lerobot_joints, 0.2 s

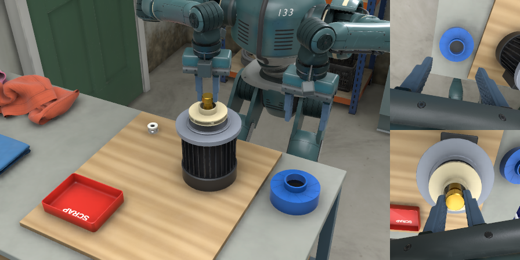R joints 109 7 -87 66 -74 102 43, 497 3 269, 0 0 -100, -32 95 0, 27. L joints 117 44 -99 84 -71 102 -140, 497 253 272, 0 -1 -100, 0 -100 1, 70. Torso joints 329. Base. Camera 1435 504 936, -70 -41 -59, -48 88 -3
{"right_j1.pos": 109.5, "right_j2.pos": 6.6, "right_j3.pos": -87.3, "right_j4.pos": 66.3, "right_j5.pos": -74.1, "right_j6.pos": 102.2, "right_j7.pos": 43.2, "right_grip.pos": 25, "left_j1.pos": 117.1, "left_j2.pos": 43.9, "left_j3.pos": -98.5, "left_j4.pos": 83.8, "left_j5.pos": -71.4, "left_j6.pos": 102.0, "left_j7.pos": -139.7, "left_grip.pos": 64, "t1.pos": 329.1, "forward.pos": 0.0, "left.pos": 0.0, "turn_left.pos": 0.0}

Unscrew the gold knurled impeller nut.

{"right_j1.pos": 108.2, "right_j2.pos": 6.1, "right_j3.pos": -85.5, "right_j4.pos": 65.8, "right_j5.pos": -76.0, "right_j6.pos": 103.6, "right_j7.pos": 15.4, "right_grip.pos": 1, "left_j1.pos": 117.0, "left_j2.pos": 43.9, "left_j3.pos": -98.6, "left_j4.pos": 83.7, "left_j5.pos": -71.4, "left_j6.pos": 102.0, "left_j7.pos": -139.7, "left_grip.pos": 64, "t1.pos": 329.0, "forward.pos": -0.2, "left.pos": 0.0, "turn_left.pos": 0.0}
